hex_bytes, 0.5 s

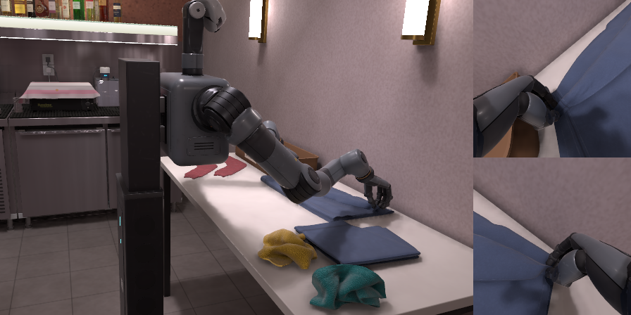R 529 533 1462, 14 99 6, 91 -15 38, 1, tips 17 40 122, 25 58 124, 6 58 124, -14 58 121. L 252 532 1810, 0 100 1, -92 0 -39, 5, tips 18 -38 123, 25 -60 125, 6 -59 125, -14 -59 121. Base. Camera 1367, 1 25 97, 100 -4 0

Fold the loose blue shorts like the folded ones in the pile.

7FC83A81B7EC8007F2BDF7FF7B380280D8537FE8008527FE7FB84E7FF8047B880E800800800BF67FD8417FD80A7B58038007B98007FC7B87FF800800800
